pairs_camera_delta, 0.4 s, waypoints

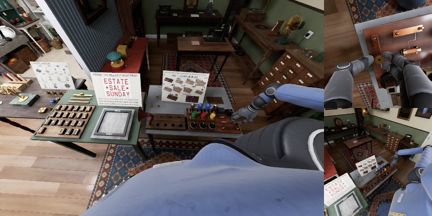R 638 111 911, 0 58 81, -95 -26 19, 23, tips 0 -23 177, 15 22 178, -15 22 179. Base. Head -20 54. Camera 882, -1 -58 -81

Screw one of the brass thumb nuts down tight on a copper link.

position x=-1 y=-2 z=+2 rotation rx=-0.1 ry=-27.0 rz=-37.5 grip=+1 thumb thumb_x=+0 thumb_y=+0 thumb_z=+0 index index_x=+0 index_y=-1 index_z=+0 middle middle_x=+0 middle_y=+0 middle_z=+0 | base forward=+0 left=+0 turn_left=+0.0
